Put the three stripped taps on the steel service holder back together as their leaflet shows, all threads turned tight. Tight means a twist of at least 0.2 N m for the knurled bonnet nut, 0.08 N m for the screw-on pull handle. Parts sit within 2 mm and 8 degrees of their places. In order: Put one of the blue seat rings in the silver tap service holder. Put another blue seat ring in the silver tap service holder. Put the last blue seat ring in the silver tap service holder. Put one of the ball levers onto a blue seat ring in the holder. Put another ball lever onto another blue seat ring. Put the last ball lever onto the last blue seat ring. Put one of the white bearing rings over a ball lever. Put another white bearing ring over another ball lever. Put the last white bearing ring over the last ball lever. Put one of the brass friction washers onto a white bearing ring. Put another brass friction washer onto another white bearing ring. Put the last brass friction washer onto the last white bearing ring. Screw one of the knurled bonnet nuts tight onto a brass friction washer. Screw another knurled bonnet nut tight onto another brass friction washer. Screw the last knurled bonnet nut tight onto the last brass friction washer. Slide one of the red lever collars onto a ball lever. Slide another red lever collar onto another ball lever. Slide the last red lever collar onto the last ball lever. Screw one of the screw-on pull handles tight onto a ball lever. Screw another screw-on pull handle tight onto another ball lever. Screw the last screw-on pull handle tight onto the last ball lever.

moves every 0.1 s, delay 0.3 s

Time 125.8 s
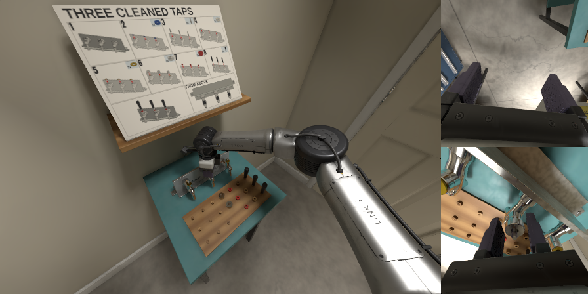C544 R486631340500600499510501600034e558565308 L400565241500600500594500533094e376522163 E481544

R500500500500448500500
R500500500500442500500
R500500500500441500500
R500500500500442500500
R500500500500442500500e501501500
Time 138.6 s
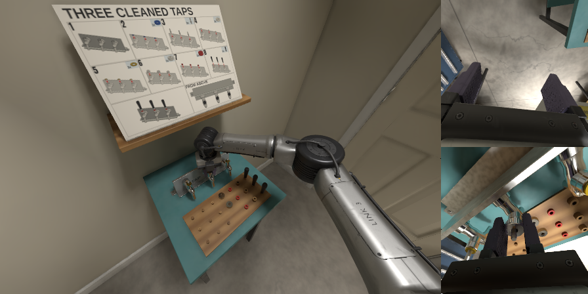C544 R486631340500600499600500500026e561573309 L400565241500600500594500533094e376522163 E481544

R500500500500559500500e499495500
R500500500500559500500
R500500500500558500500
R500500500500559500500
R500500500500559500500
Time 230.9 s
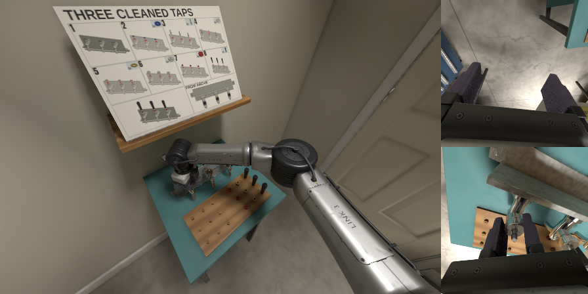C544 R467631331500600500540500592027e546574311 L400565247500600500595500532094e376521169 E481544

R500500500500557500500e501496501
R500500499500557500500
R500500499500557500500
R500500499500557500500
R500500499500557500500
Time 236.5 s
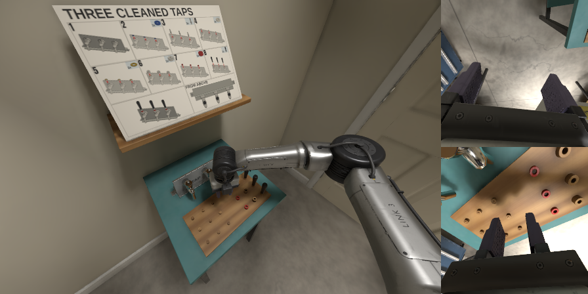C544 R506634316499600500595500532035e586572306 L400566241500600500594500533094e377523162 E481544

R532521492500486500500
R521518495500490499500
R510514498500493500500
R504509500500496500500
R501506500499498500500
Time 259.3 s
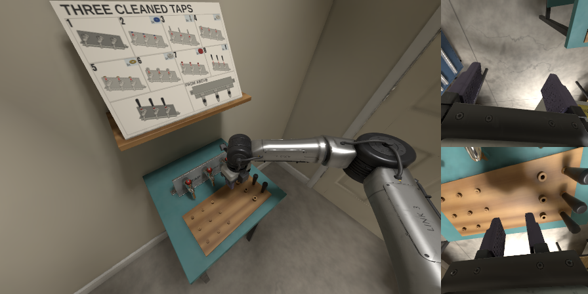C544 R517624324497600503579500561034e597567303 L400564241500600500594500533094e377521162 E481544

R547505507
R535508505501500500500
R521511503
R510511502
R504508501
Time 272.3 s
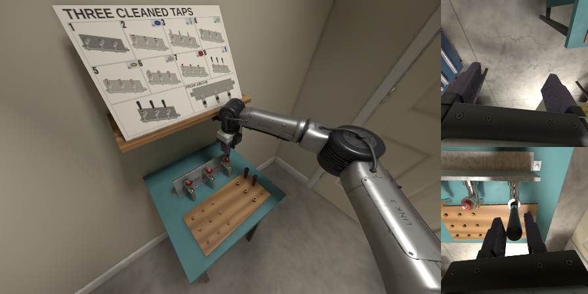C544 R507610361496600505567499574031e576564312 L400565247500600500595500532094e376521169 E481544

hold
hold
hold
R500500500500504500500
R500500500499523502500e501494499
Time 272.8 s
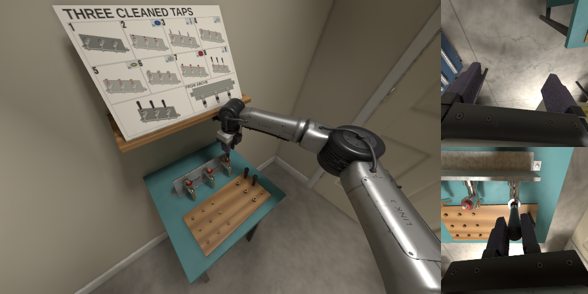C544 R507610361496600505567499574021e576564312 L400565247500600500595500532094e376521169 E481544

R500500500498544503500
R499500500497556504500
R499500500497558504500
R499500500498559504500
R499499500498559504500
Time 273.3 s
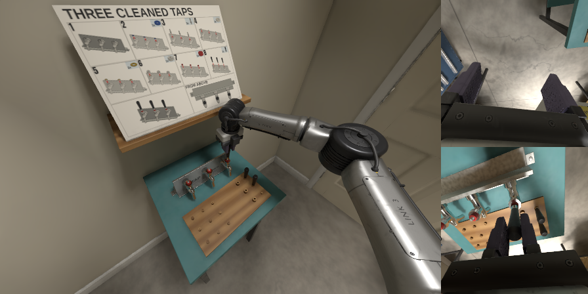C544 R507610361496600506595502532021e576562312 L400565247500600500595500532094e376521169 E481544

R499499500498559505500
R499499500498559505500
R499499500498558505500
R499499500498558504500e501496499
R499499500498558504500
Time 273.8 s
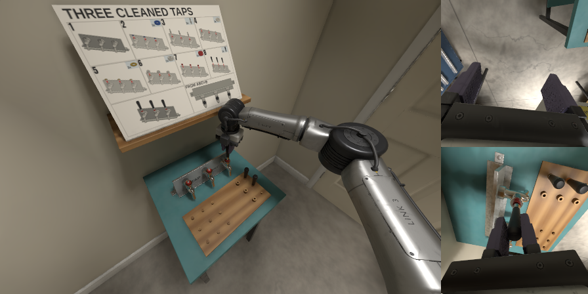C544 R506611356497600505575506435021e575562308 L400565241500600500594500533094e377522163 E481544

R499499500498559504500
R499499500498559504500e500494499
R499499500498559504500
R499499500498559504500
R499499500498559504500
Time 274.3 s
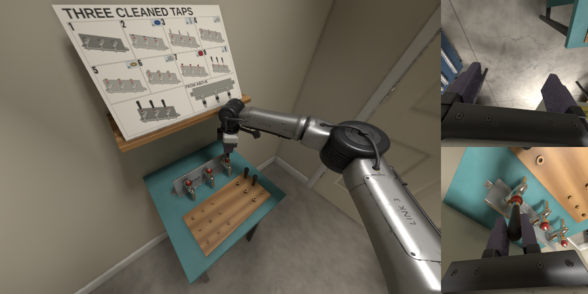C544 R506611356496600506482505402021e575560307 L400565241500600500594500533094e377522163 E481544

R499499500497558504500
R499500500497558504500
R499500500497559504500
R499499500498559504500e499493499
R499499500498559505500
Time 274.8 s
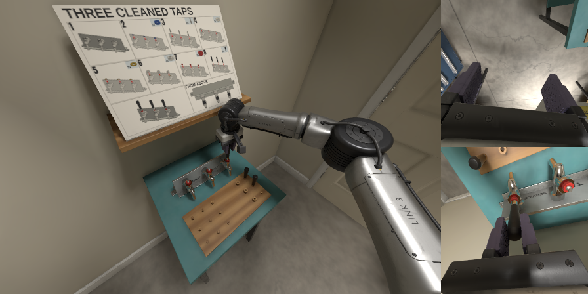C544 R506611356497600506406499466021e575558307 L400565241500600500594500533094e377522163 E481544

R499499500498559505500
R499499501498559505500
R499499501498558504500
R499499501498559504500
R499499500498559504500e498493499
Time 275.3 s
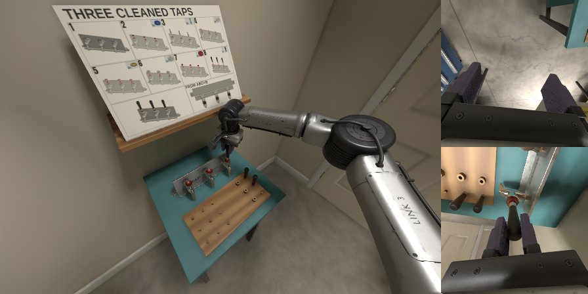C544 R507611361497600506424494565021e575556311 L400565247500600500595500532094e376521169 E481544

R499499500498559504500
R499499500498555504500
R500499500499535503500
R500499500499514501500
hold
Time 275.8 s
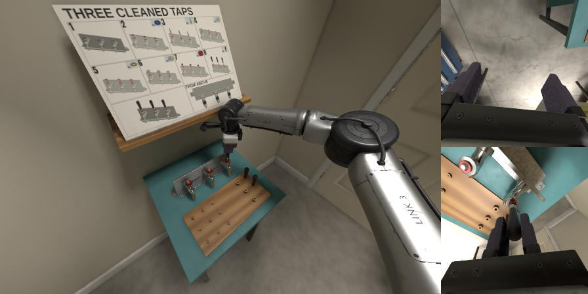C544 R506611356497600505516495599021e573553306 L400565241500600500594500533094e377522163 E481544

hold
R500499500500500501510
R500499500500500501509
hold
hold
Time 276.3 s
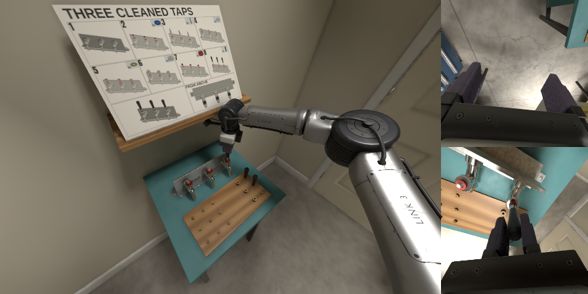C544 R506611356496600506528496596021e574553306 L400565241500600500594500533094e377522163 E481544

hold
hold
R500501500500496499500
R500501500501477498500
R500500500501456497500
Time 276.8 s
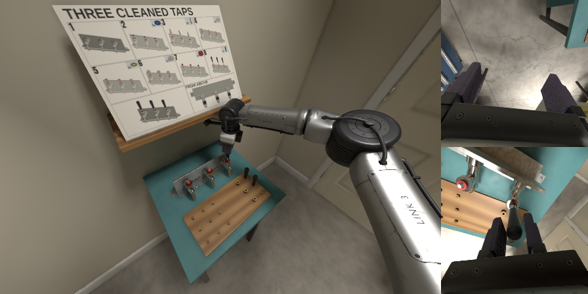C544 R506611356496600506528496596030e574553306 L400565241500600500594500533094e377522163 E481544

R500500500502444497500
R500500500502441497500
R500501500502441497500e501502500
R500500500503442497500
R500500500503442497500
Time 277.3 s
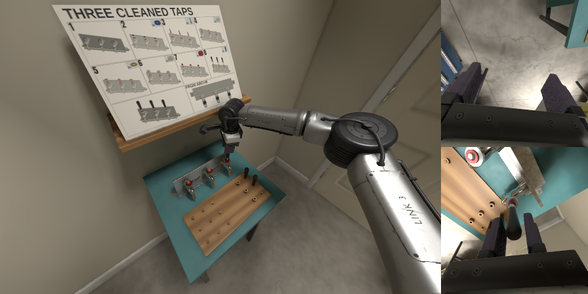C544 R506611356496600505457494590030e574556307 L400565241500600500594500533094e377522163 E481544

R500500500503441496500
R500500500502441496500
R500500500502441497500
R501500500502442497500
R500500500503442497500
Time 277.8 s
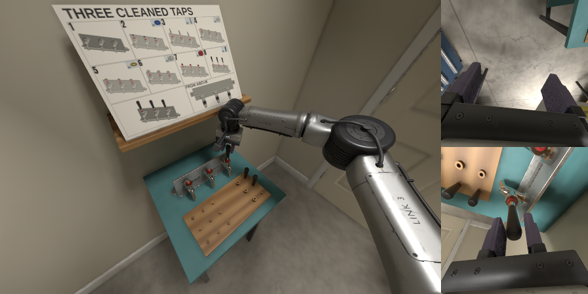C544 R506611356496600506400496508030e574557307 L400565241500600500594500533094e377522163 E481544

R500500500503441497500
R500500500502441497500e501502500
R500500500502442496500
R499500500503441497500
R499501500502441497500
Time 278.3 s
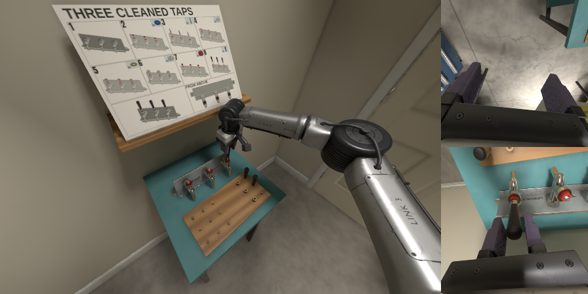C544 R506611356496600506434502425030e575560307 L400565241500600500594500533094e377522163 E481544

R500500500502441497500
R500500500503442496500
R500500500503442497500e501501500
R500500500502441497500
R500500500502441497500
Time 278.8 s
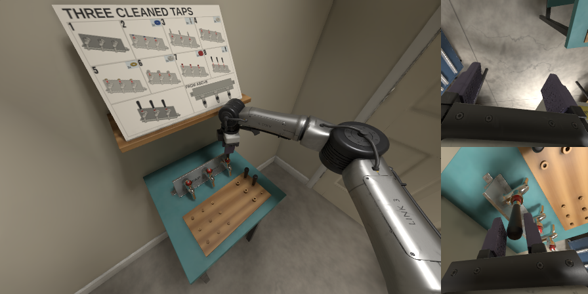C544 R506611356496600506542507409030e575562307 L400565241500600500594500533094e377522163 E481544

R500500500503441496500
R500500500503442496500
R500500500502442496500
R500500500502442497500e500500500
R500500500502441497500
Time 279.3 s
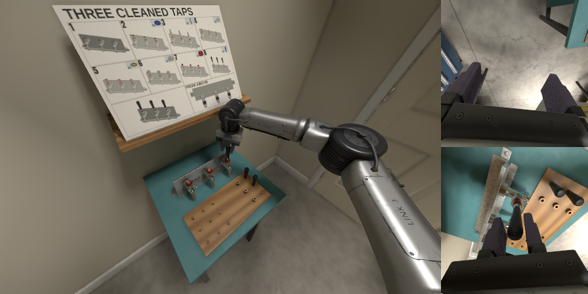C544 R506611356496600506599505491030e576563308 L400565241500600500594500533094e377522163 E481544

R500500500502445497500
R500501500502464498500
R500500500501486499500
hold
hold
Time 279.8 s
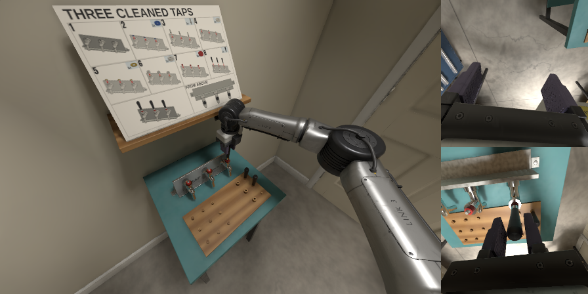C544 R507611361496600505568499573030e576564312 L400565247500600500595500532094e376521169 E481544

R500500500500500500470
hold
hold
hold
hold
hold
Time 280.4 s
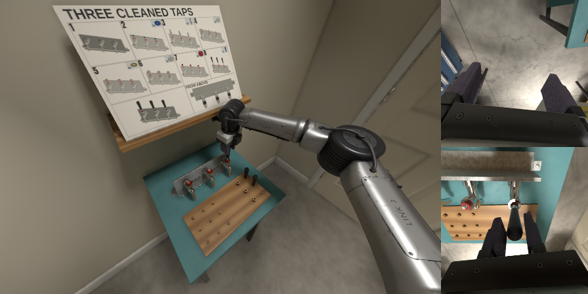C544 R507611361496600505567499575022e576564312 L400565247500600500595500532094e376521169 E481544

R500500500500504500500
R500500500499523501500
R500500500498545503500
R499500500498556504500e501496499
R499500500497558504500
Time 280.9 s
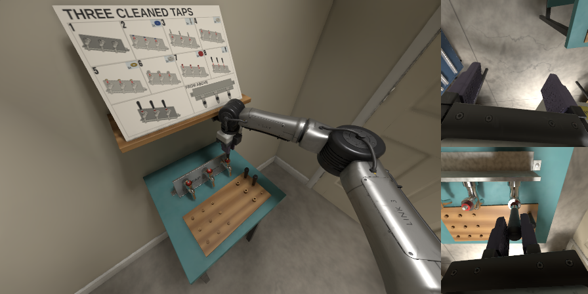C544 R507611361496600505575499566021e576564312 L400565247500600500595500532094e376521169 E481544

R499500499497558504500
R499500500498559505500
R499500500498559505500
R499500500498558505500
R499500500498559504500e501495499
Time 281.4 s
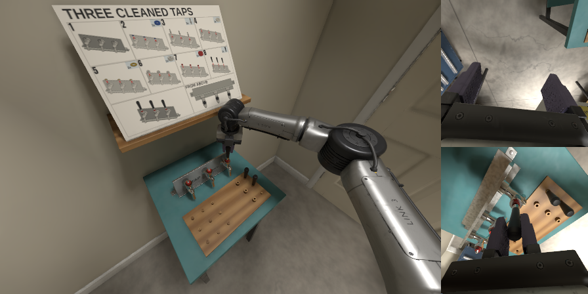C544 R507611361497600505595505470021e576562312 L400565247500600500595500532094e376521169 E481544

R499500500498559504500
R499500500498559504500
R499500500499558504500
R499500500499558504500
R499500500498559504500
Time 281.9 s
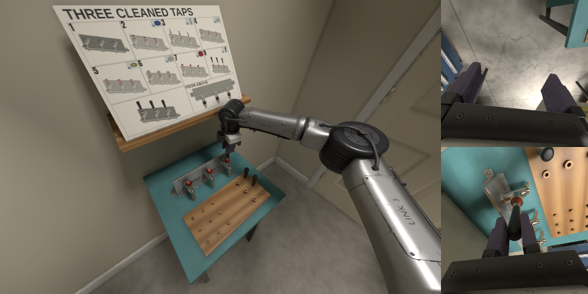C544 R507611361496600505522506403021e576561312 L400565247500600500595500532094e376521169 E481544

R499500500497559504500e499495499
R499500500497559504500
R499500500498558504500
R499500500498558504500
R499500500497559504500
